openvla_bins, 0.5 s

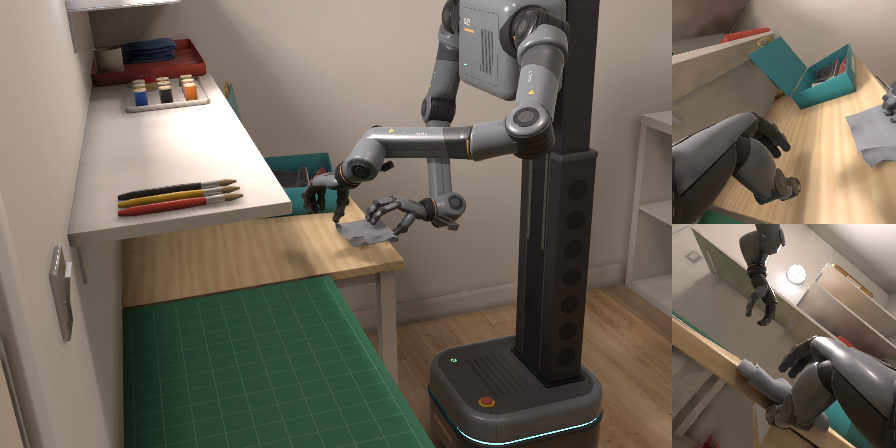R 120 11 2042, -77 64 -4, -55 -69 -47, 52, tips 17 14 123, 27 81 124, 6 84 125, -16 81 121. L -19 -31 1831, -12 83 54, 70 46 -55, 40, tips 17 -18 124, 26 -75 125, 6 -75 124, -15 -76 121. Base. Camera 1581, -6 -92 -38

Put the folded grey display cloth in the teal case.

131 125 128 128 128 128 103 128 132 128 128 123 128 128 121 128 128 122 128 128 128 128 128 128 128 107 128 128 128 128 128 128 128 128 128 128 128 128 128 128 128
